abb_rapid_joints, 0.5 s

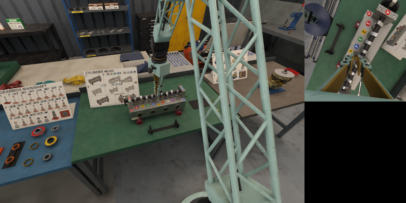R joints 4 36 108 0 36 67, 761 -56 1017, 0 0 -100, 95 32 0, 12. Torso joints 186. Base. Head -16 43. Camera 59 187 1621, 70 -20 -68, -28 -96 0
MoveAbsJ [4.3,36.5,107.7,-0.4,36.0,67.1], vmax, fine, tool0;
g_MoveTo 11.6;
Set_torso [186.3];
Set_base [0.0,0.0,0.0];
Set_head [-16.0,43.1];

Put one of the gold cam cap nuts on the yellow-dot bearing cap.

MoveAbsJ [4.4,36.5,107.8,0.1,35.7,113.7], vmax, fine, tool0;
g_MoveTo 0.0;
Set_base [0.0,0.1,0.0];
